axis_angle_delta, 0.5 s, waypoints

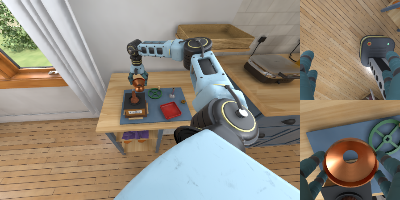R 543 -397 917, -1 1 -100, -78 -62 0, 78, tips 19 -46 131, 19 48 131, -19 49 131, -19 -46 131. L 328 373 1045, 0 0 -100, 0 -100 0, 112, tips 19 66 131, 19 -66 131, -19 -66 131, -19 66 131. Base. Head -46 50. Camera 107 -56 1376, 45 -46 -76, -72 -70 0

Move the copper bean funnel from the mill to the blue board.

right position: 0.3 -0.5 -5.9; rotation: -0.13 -0.09 -0.99 3.7; gripper: 6.3; thumb: 0.0 0.9 0.0; index: 0.0 -1.4 0.0; middle: 0.0 -1.4 0.1; ring: 0.0 1.4 0.0
left position: 0.0 0.0 0.0
base: 0.0 0.0 0.0
